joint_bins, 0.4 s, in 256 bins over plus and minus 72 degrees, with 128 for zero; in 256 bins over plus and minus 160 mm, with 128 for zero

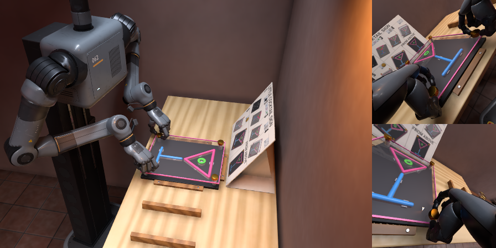R joints -24 26 -62 121 -44 -76 77, 281 -60 39, 0 1 -100, 97 -22 0, 14, tips 17 26 108, 26 68 109, 6 44 75, -13 40 66. L joints -31 61 -54 133 -35 -49 75, 241 160 38, -1 0 -100, -98 18 1, 14, tips 17 -25 107, 26 -66 108, 6 -44 74, -13 -40 65. Torso joints 814. Base. Camera 798 -937 1006, -29 75 -59, 93 37 1

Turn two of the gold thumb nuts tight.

124 117 130 123 120 118 139 19 129 130 127 128 124 126 128 128 127 128 128 128 134 139 126 129 135 141 118 0 129 123 126 128 135 125 128 128 126 128 128 126 128 128 128 128
